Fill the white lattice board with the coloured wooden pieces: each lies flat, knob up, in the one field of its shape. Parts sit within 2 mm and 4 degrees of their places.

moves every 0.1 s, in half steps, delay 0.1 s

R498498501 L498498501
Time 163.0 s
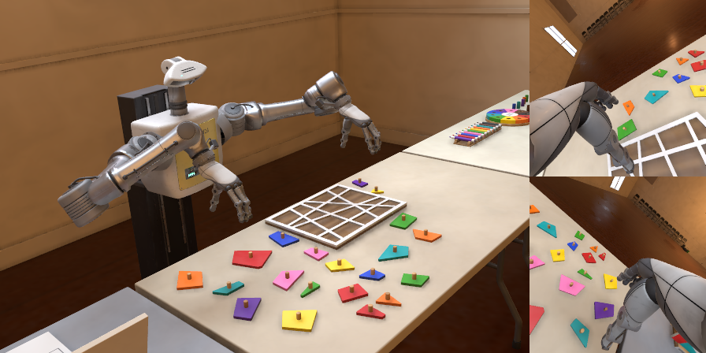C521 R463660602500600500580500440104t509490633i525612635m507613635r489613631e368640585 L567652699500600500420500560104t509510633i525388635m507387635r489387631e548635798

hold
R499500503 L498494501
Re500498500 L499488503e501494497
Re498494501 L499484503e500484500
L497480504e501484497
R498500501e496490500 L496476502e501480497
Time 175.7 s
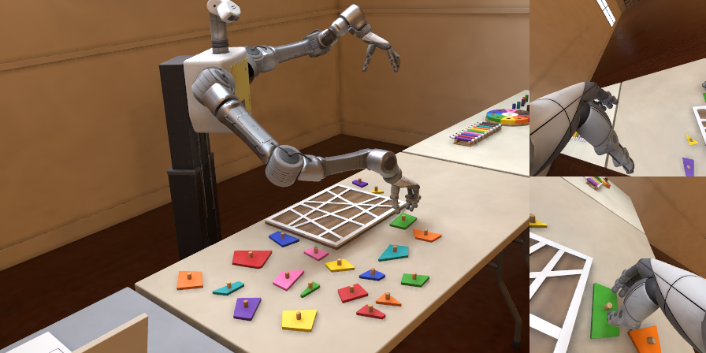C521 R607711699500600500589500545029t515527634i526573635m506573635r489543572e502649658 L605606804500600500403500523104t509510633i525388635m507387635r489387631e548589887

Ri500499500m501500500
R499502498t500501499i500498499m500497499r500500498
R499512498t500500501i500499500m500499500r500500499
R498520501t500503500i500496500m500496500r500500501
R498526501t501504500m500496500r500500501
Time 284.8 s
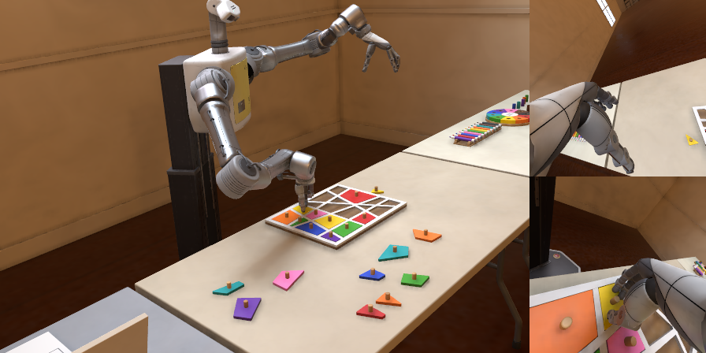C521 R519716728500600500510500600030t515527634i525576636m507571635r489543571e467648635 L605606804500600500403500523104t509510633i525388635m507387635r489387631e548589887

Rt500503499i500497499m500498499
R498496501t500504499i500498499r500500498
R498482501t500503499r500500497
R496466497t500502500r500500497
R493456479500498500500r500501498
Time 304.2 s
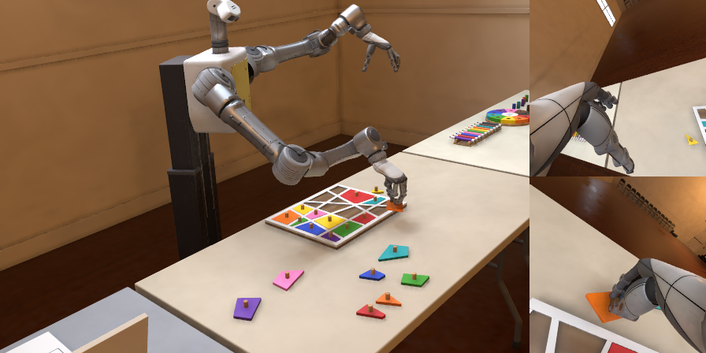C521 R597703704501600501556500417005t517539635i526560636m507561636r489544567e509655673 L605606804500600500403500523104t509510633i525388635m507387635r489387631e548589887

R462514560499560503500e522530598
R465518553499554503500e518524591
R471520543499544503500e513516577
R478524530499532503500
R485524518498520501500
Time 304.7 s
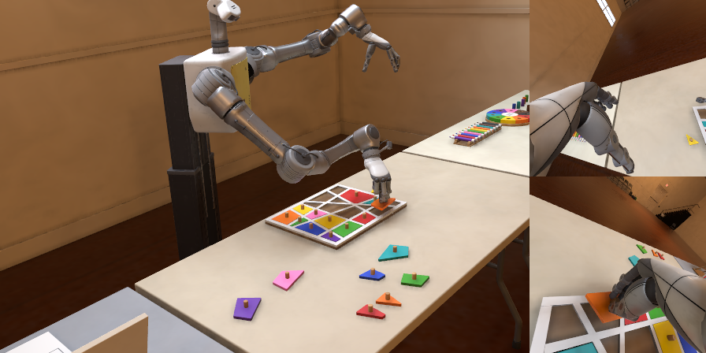C521 R590708716500600500514500401005t517539635i526560636m507561636r489544567e512661693 L605606804500600500403500523104t509510633i525388635m507387635r489387631e548589887

R491514509498510501500
R495504503
hold
hold
hold
Rt500504499m500496498r500501499
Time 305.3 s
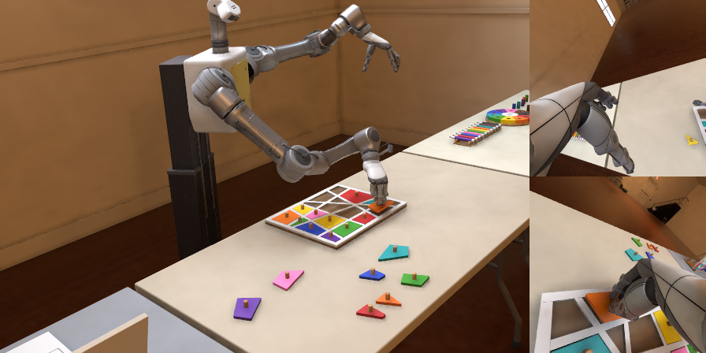C521 R589711718500600500510500400005t517539635i526560636m507561636r489544567e512662696 L605606804500600500403500523104t509510633i525388635m507387635r489387631e548589887

hold
R498498496
hold
hold
hold
R499502498505498502500
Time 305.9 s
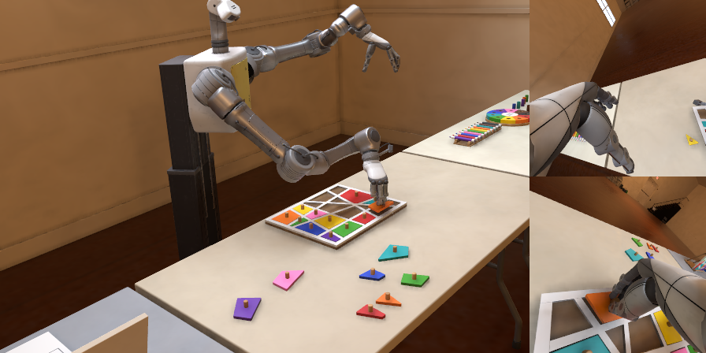C521 R589711717500600500510500400005t517539635i525560636m507560636r489545566e512662696 L605606804500600500403500523104t509510633i525388635m507387635r489387631e548589887

R501504497512496505500
R502504495515496506500e503492485
R499504494514498504500
R499504494510500501500e506490485
R498506496505500502500
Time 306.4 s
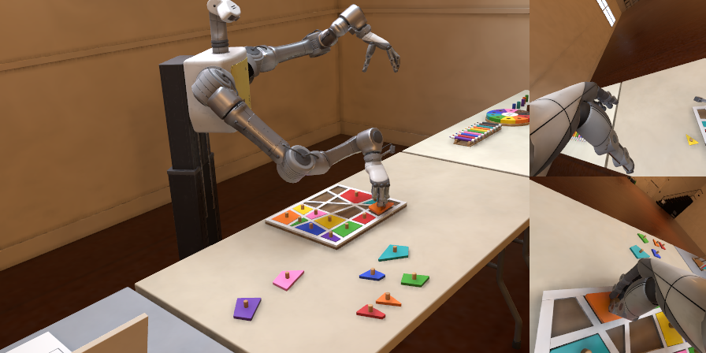C521 R589712717496599510512510401005t517539635i525560636m507560636r489545566e512661692 L605606804500600500403500523104t509510633i525388635m507387635r489387631e548589887

R499504494
R496504493e503496494
R495506496494500497500
R494508501487500493500
R494508506485500494500
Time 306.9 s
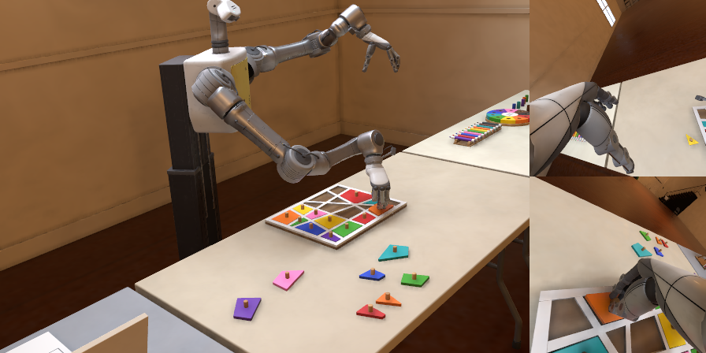C521 R589714716496600509512509401005t516538635i525560636m507560636r489545566e512661691 L605606804500600500403500523104t509510633i525388635m507387635r489387631e548589887

R497508506487500493500
R497504504
R497500499497500499500
hold
hold
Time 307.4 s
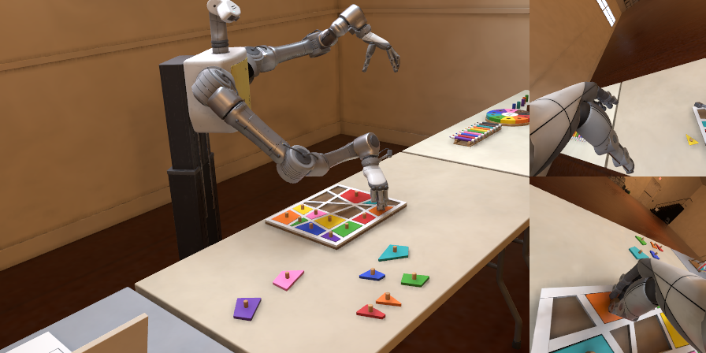C521 R589716717500600500512500401005t516538635i525560635m507560635r489545566e512661694 L605606804500600500403500523104t509510633i525388635m507387635r489387631e548589887

Rt500504499i500499500m500498499
Rt500501500m500499500
Rt500499500i500501500m500501500
hold
Rt500499500i500501500m500501500
Rt500499500i500501500m500501500
Rt500497500i500503500m500503500
Rt499494500i500507500m500508500r500500502
Rt499493499i500509500m500509500r500499503
Rt499496499r500499504
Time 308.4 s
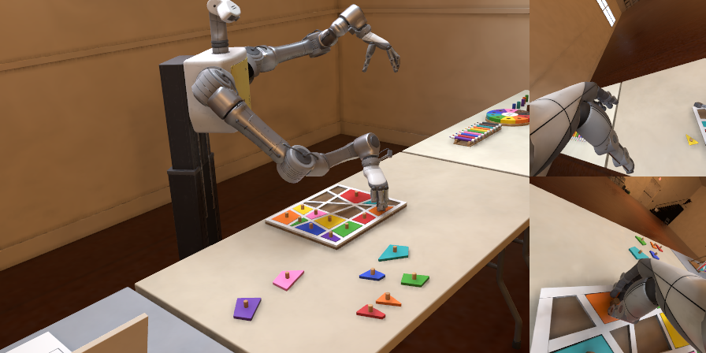C521 R589716717500600500512500401021t515531635i526568636m507568636r489544568e512661694 L605606804500600500403500523104t509510633i525388635m507387635r489387631e548589887

R497498499t500499500i500503500
Rt500501500r500500502
R497496499
R497482499
R495464496
R482456480e499490469
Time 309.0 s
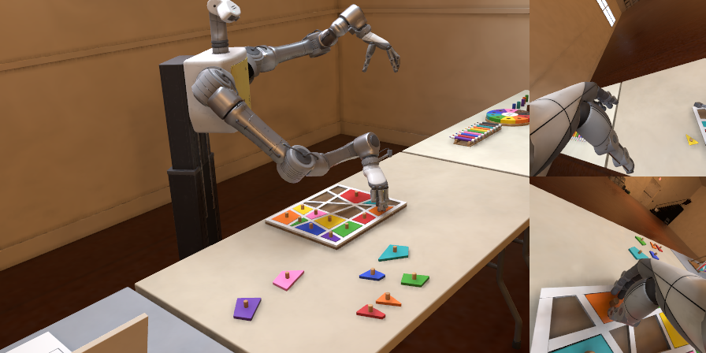C521 R589713717500600500512500401024t515530634i526571636m507571636r489544571e512661693 L605606804500600500403500523104t509510633i525388635m507387635r489387631e548589887

R467456461e511452412
R446468436e504438379
R431480417e479448379
R424490412e457470393
R425494413e444482407
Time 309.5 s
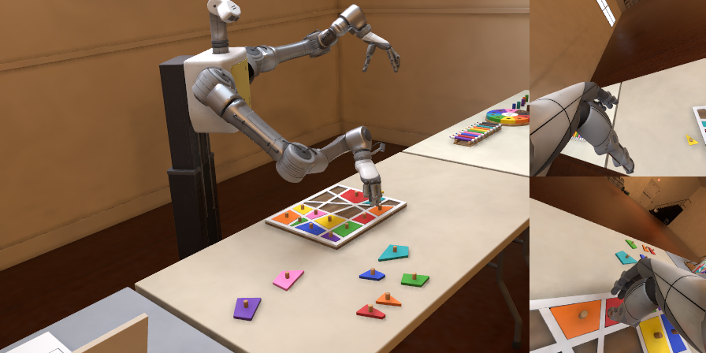C521 R577705702501600500512500401024t515531634i526571636m507571636r489544571e507651665 L605606803500600500403500523104t509510633i525388635m507387635r489387631e548589887

R425498413e436490417
R425500413e430490422
R425502413e426486427
R428500414e423480431
R428498414e422474433
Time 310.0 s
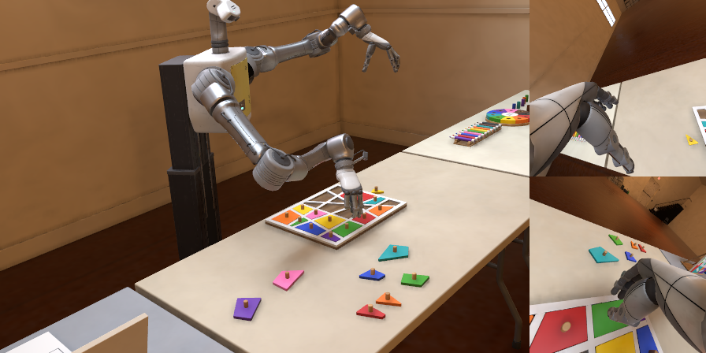C521 R557705679500600500512500401024t515531634i526571636m507571636r489544571e487647644 L605606804500600500403500523104t509510633i525388635m507387635r489387631e548589887

R426500415e420470437
R426500415e418466442
R428498414e418460447
R428498414e417454452
R427498417e417448457
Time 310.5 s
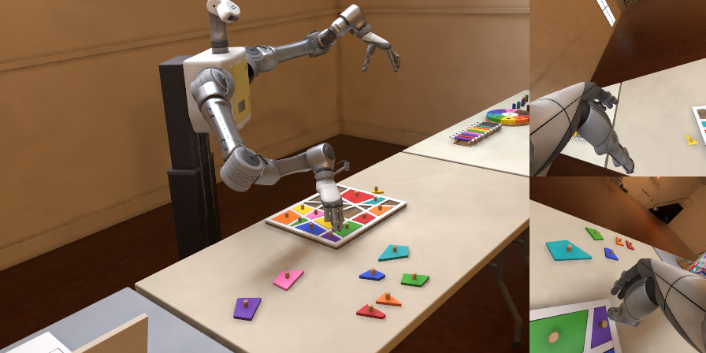C521 R538705656500600500512500401024t515531634i526571636m507571636r489544571e464637628 L605606803500600500403500523104t509510633i525388635m507387635r489387631e548589887

R427500417e420442462
R427500417e423438467
R427498417e424434473
R427498417e428428478
R427498417
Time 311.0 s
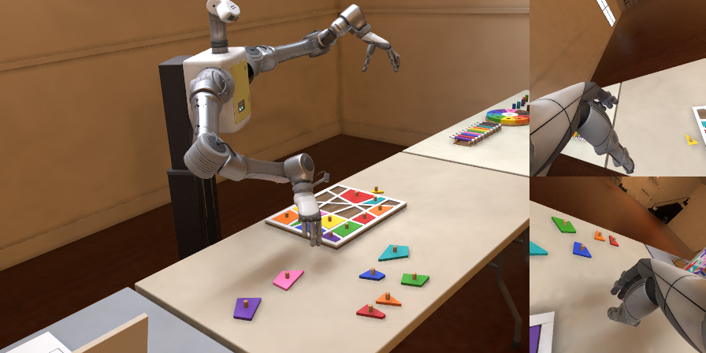C521 R519705634500600500512500401024t515531634i526571636m507571636r489544571e442619619 L605606803500600500403500523104t509510633i525388635m507387635r489387631e548589887

R427498417
R429496416
R429496416
R427498417
R426498415
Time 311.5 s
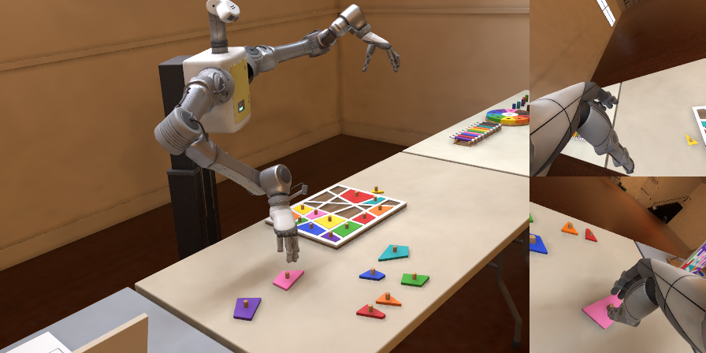C521 R500705611500600500512500401024t515531634i526571636m507571636r489544571e427599618 L604606803500600500403500523104t509510633i525388635m507387635r489387631e548589887

R427498417
R428498419
R428502419
R429508420
R436512430
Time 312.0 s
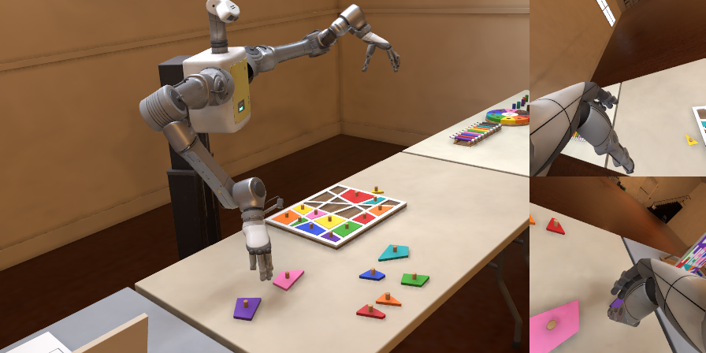C521 R480706588500600501512501401024t515531634i526571636m507571636r489544571e421586619 L604606803500600500403500523104t509510633i525388635m507387635r489387631e548589886

R449516444
R465520462497502499500
R479520478
R488510491
R496502500500500500500
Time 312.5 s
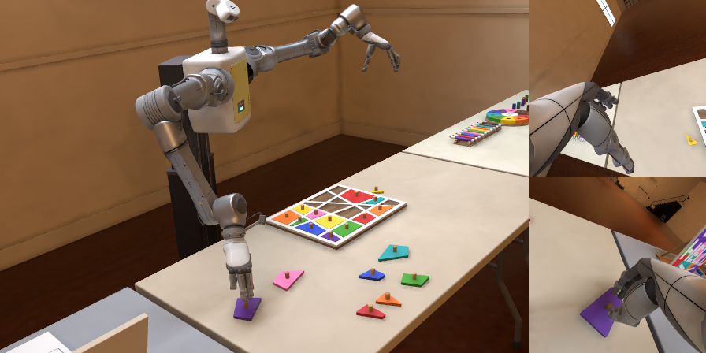C521 R470711576500600500512500401024t515531634i526571636m507571636r489544571e419589620 L604606803500600500403500523104t509510633i525388635m507387635r489387631e548589886

Re506498499
hold
hold
R498506501t500502500i500498500m500498500
R501516502t501505500i500494500m500494500
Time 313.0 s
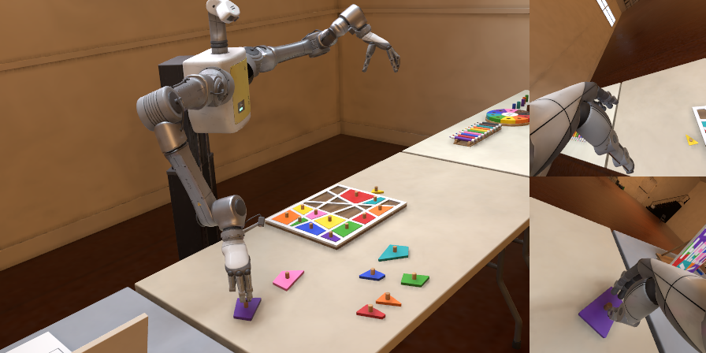C521 R470712576500600500512500401024t515531634i526570636m507571636r489544571e420589619 L605606803500600500403500523104t509510633i525388635m507387635r489387631e548589886

R502524504t501505500
R500526504t501505500i500494500m500494500
R499520503t501504500i500494500m500494500
R498512501t501504500i500494500m500494500
R498504501t501504500i500494500m500494500
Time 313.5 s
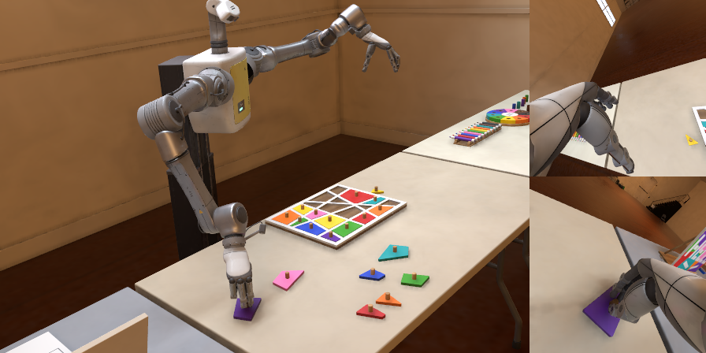C521 R471718576500600500512500401008t516537634i526561636m507562636r489544571e420596619 L604606803500600500403500523104t509510633i525388635m507387635r489387631e548589886

R497500504t500502499i500498499m499498499
R497500504t500504498m499498498r500500498
Rr500500497
Rm500499499r500500497
Ri499498500r500500498
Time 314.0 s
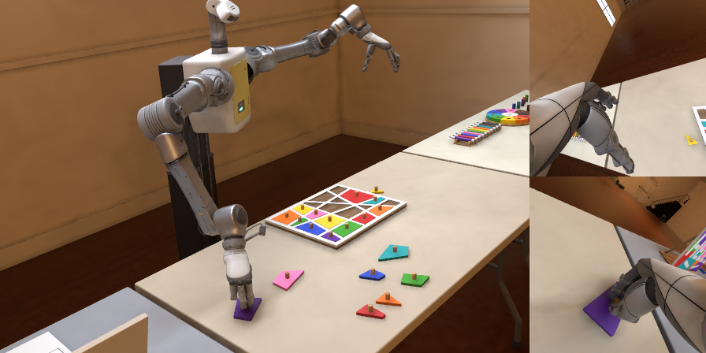C521 R471719576500600500512500401005t517538634i526560635m507560635r489544568e420596619 L604606803500600500403500523104t509510633i525388635m507387635r489387631e548589886

hold
hold
R499498503
R500498504
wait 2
Rt500503500r500501499
hold
R499488503
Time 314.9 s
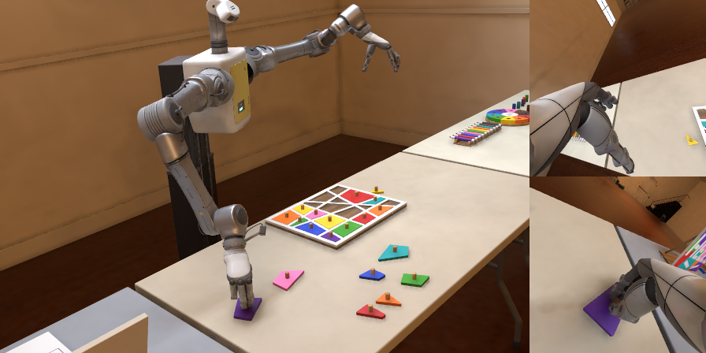C521 R471718577500600500512500401005t517538634i526559636m507560635r489544567e420596619 L604606803500600500403500523104t509510633i525388635m507387635r489387631e548589886

R500472504
R506456515500494500500
R517442532500484500500
R532442553500474500500t499503499
R544452572500464500500t499503499
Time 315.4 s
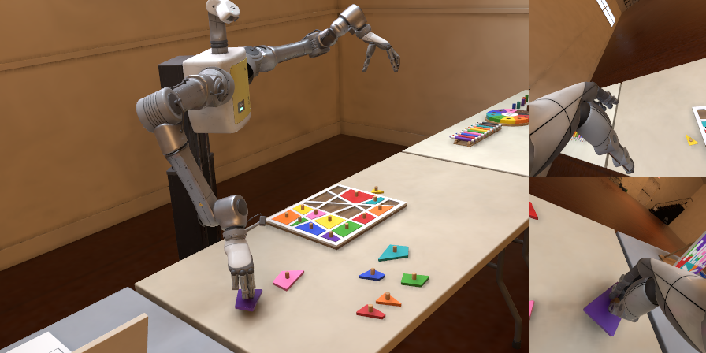C521 R474709581500600500519500402006t516538635i526560636m507560635r489545567e420585620 L604606803500600500403500523104t509510633i525388635m507387635r489387631e548589886

R553466585500458500500t499503499
R556480590502456499500t499503499
R559488591502454499500t499503499i499498499
R557494592502454499500t499503499
R558498594502454499500t499503499m500499500
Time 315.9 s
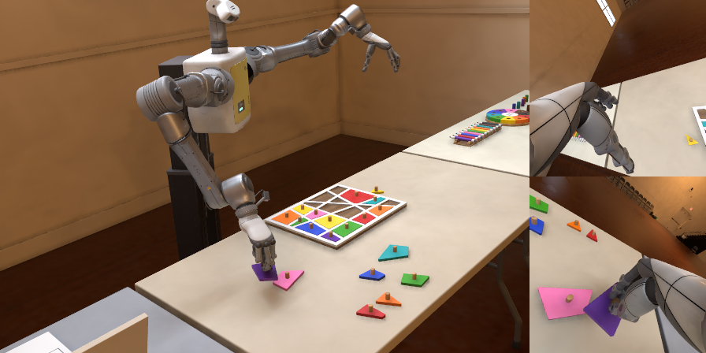C521 R488703604499600500555500417006t516538634i525560636m507560635r489545567e421583620 L604606803500600500403500523104t509510633i525388635m507387635r489387631e548589886

R558498594502454499500t499503499
R558498594502454499500t499503499e512532493
R557498592501454497500t499503499e518540495
R559498591501454497500t499503499e519542494
R557498592500456500500t499503499
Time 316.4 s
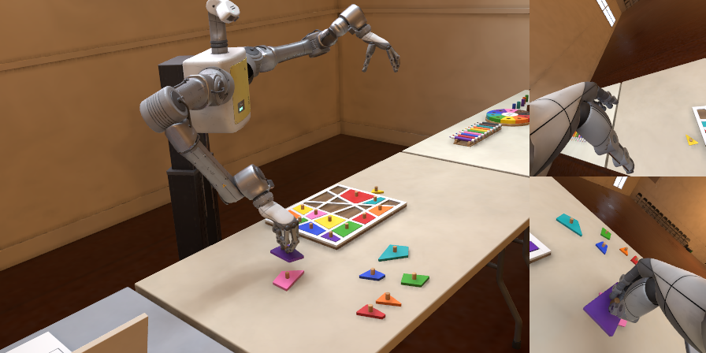C521 R504703628500600500585500447006t516538634i525560636m507561636r489545567e424592618 L605606803500600500403500523104t509510633i525388635m507387635r489387631e548589886

R558498594500456500500t498503499
R558498594502454499500t498503499
R557498592502454499500t498503499
R556496590502456499500t498503499
R557496592502456499500t498503499
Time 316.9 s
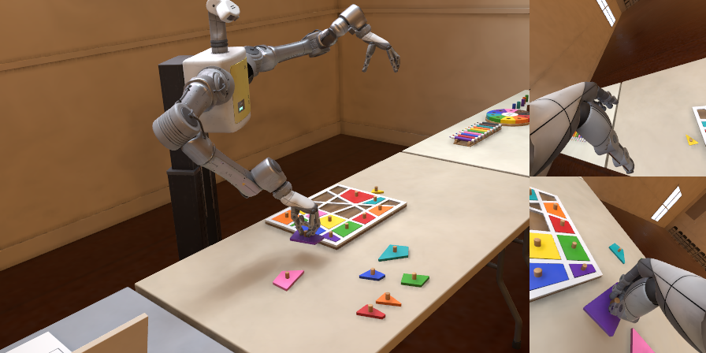C521 R520703653500600500599500487006t516538634i525560636m507560636r489545567e434605617 L605606803500600500403500523104t509510633i525388635m507387635r489387631e548589886

R557496592500454500500t498503499e571534500
R557498592500454500500t498503499e583526502
R557498592500456500500t498503499
R556496590502456499500t498503499
R556496590502454499500t498503499i500498499
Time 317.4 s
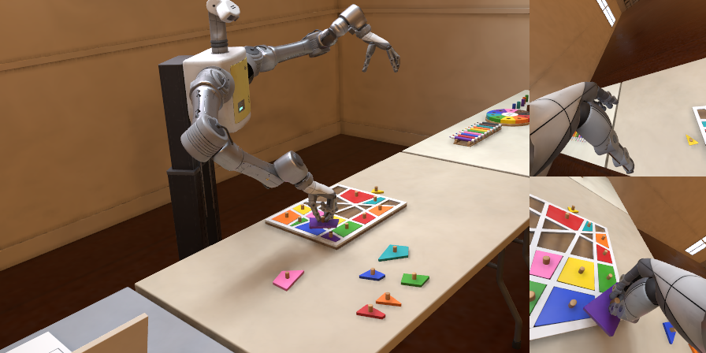C521 R536703677500600500596501528006t516538634i525560636m507560636r489545567e455613619 L605606803500600500403500523104t509510633i525388635m507387635r489387631e548589886

R556496590500454500500t498503499
R556498593500456500500t499503499
R556502590500456500500t498503499
R556506590502456499500t498503499e624484546
R552512583502460499500t498503499
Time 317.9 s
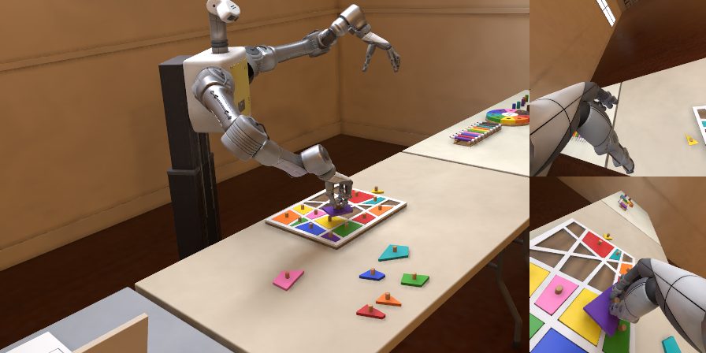C521 R552704701500600500576501565006t517538634i526560635m507560636r489545567e485613627 L605606803500600500403500523104t509510633i525388635m507387635r489387631e548589887

R542518568500466500500t498503499
R530522550500474500500t498503499
R517524532502484499500t498503499
R506518515502492499500t498503499
R500508504t498503499
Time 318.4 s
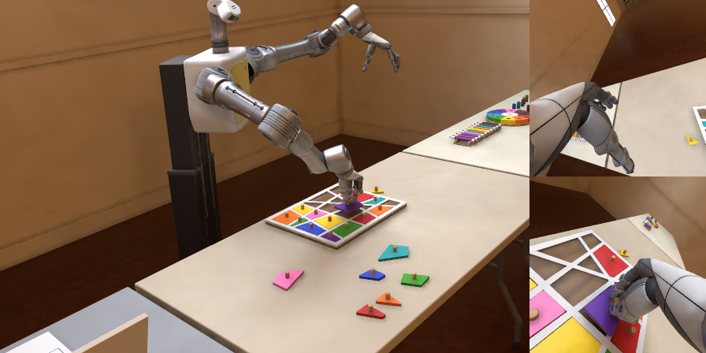C521 R561710716499600500557500582006t517538634i526560635m507560636r489545567e502612637 L605606804500600500403500523104t509510633i525388635m507387635r489387631e548589887

Rt498503499
Rt499503499
Rt499503499
Rt499503499
Rt499503499m500498499
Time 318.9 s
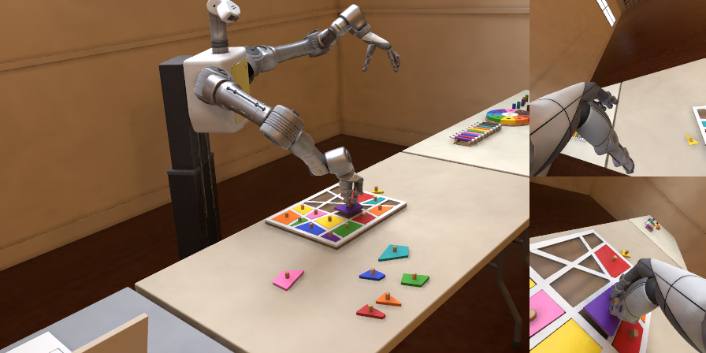C521 R561710716500600500557500582006t517538634i526560635m507560636r489545567e502612637 L605606804500600500403500523104t509510633i525388635m507387635r489387631e548589887

R497498499t499503499
Rt499503499
Rt499503499
Rt499503499
Rt499503500
R497500499497500499500t499503500
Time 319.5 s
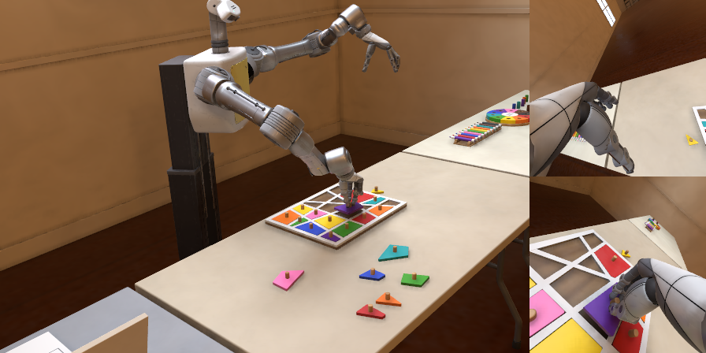C521 R561710716500600500557500582006t517538634i526559635m507560635r489545567e502612637 L605606804500600500403500523104t509510633i525388635m507387635r489387631e548589887

R496502500492498498500t499503499
R494504501488498495500t499504499
R492504502485498494500t499503499
R493506504485498494500t499503499
R496506505489498497500t499503499
